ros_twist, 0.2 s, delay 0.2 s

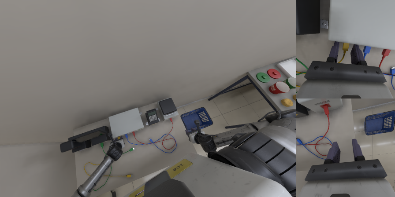R 96 -315 161, 42 -7 -91, -16 -99 0, 36. L 299 192 58, 42 -7 -91, -15 -99 0, 35. Camera 209 -26 926, 32 -17 -93, -47 -88 0

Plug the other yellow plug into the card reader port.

right_twist: {linear: {x: 0.000, y: 0.000, z: 0.000}, angular: {x: 0.00, y: 0.00, z: 0.00}}
right_gripper: {position: 0.036}
left_twist: {linear: {x: -0.090, y: 0.018, z: 0.128}, angular: {x: 0.00, y: 0.00, z: -0.30}}
left_gripper: {position: 0.038}
